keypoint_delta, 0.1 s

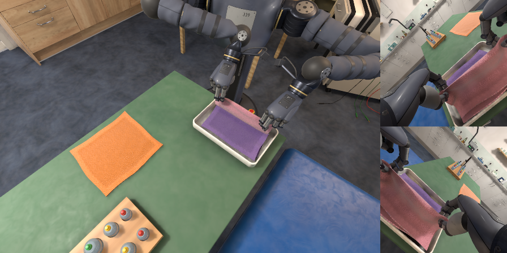R 126 565 520, -2 100 -2, -52 -3 -85, 3, tips 16 41 122, 23 60 124, 6 58 124, -10 43 56, -22 42 51. L 274 565 389, -2 100 -2, 76 3 65, 4, tips 15 -42 122, 23 -61 125, 6 -60 124, -10 -43 56, -22 -42 51. Base. Camera 679, 0 83 56, 100 0 0

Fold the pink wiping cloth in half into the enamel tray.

R490509489500500499505501507t500508497i500496499m500496498r500500501l500500500 L491509489499500500506501505t501495498i499505498m500505498r500500500l501501501
